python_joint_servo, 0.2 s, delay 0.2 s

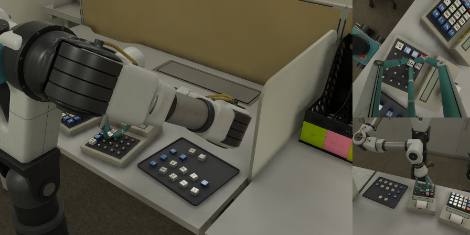R joints 57 19 -87 117 58 -79 88, 389 153 50, -5 31 -95, 99 12 -1, 20, tips 0 -16 199, 15 8 200, -14 7 200. Torso joints 377. Camera -344 -670 821, 67 50 -55, 61 -79 1
arm.servo_j([0.993, 0.330, -1.520, 2.034, 1.011, -1.371, 1.535])
arm.gripper.move(0.020)
arm.move_thumb(0.000, -0.016, 0.199)
arm.move_index(0.015, 0.008, 0.200)
arm.move_middle(-0.014, 0.007, 0.200)
torso.move(0.377)

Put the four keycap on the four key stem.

arm.gripper.move(0.024)
arm.move_thumb(0.000, -0.018, 0.199)
arm.move_index(0.016, 0.009, 0.199)
arm.move_middle(-0.016, 0.009, 0.199)
